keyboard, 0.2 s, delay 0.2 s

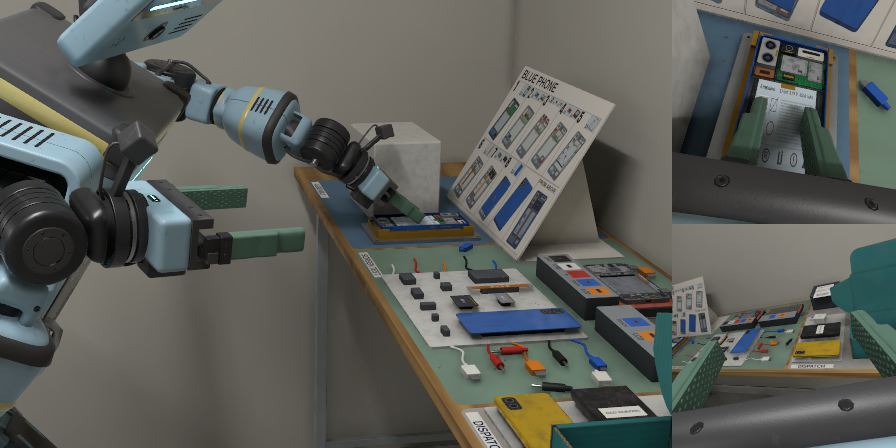R -65 288 996, 87 7 50, 49 8 -87, 110. L 148 546 1931, 77 62 14, 18 0 -98, 30. Base. Camera 585, 0 28 96, 100 -1 0

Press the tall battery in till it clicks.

L> d2 r12 s2
